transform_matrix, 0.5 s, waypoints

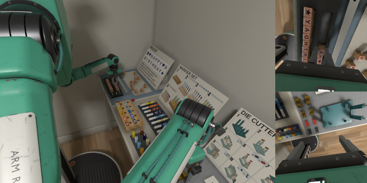R 405 -424 267, 0 0 -100, 0 -100 0, 110. L 384 447 43, 0 0 -100, 100 5 0, 19. Base. Camera 187 -626 740, 28 76 -59, 94 -34 1
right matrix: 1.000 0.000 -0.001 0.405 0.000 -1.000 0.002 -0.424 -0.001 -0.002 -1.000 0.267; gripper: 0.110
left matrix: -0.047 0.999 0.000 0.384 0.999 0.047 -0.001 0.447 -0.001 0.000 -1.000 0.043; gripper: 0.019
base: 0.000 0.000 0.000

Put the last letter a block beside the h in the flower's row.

right matrix: 1.000 0.000 0.000 0.405 0.000 -1.000 0.002 -0.424 0.000 -0.002 -1.000 0.267
left matrix: -0.046 0.999 0.002 0.385 0.999 0.046 0.000 0.444 0.000 0.002 -1.000 0.031; gripper: 0.000
